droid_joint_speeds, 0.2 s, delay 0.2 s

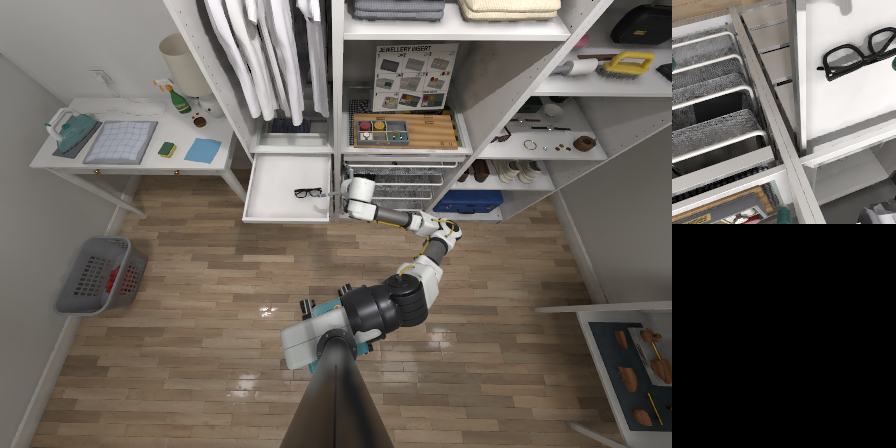R joints 36 54 -42 139 40 -94 32, 550 -225 136, 55 5 -83, 72 48 50, 175, tips 0 -107 193, 92 53 193, -92 53 194. Torso joints 417. Base. Camera 39 -27 1027, 37 -12 -92, -33 -95 0

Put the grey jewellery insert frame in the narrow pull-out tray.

[0.34, 0.09, 0.03, -0.71, 0.61, -0.17, -1.01, 0.00, 0.000, 0.000, 0.000, 0.000, 0.000, 0.000, 0.000, 0.000, 0.000, 0.000, 0.000, 0.000, 0.00]
